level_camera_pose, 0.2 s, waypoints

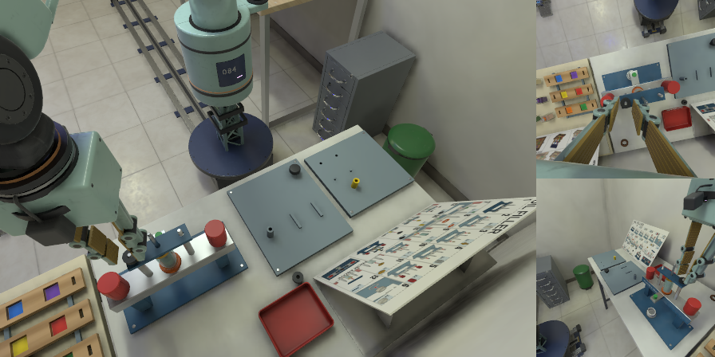R -241 497 189, 0 100 0, 99 0 17, 33. Base. Camera 764, 0 83 56, 100 0 0
R440624297500600500599500517033 B500500500

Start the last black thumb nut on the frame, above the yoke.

R441616297500600500598500518033
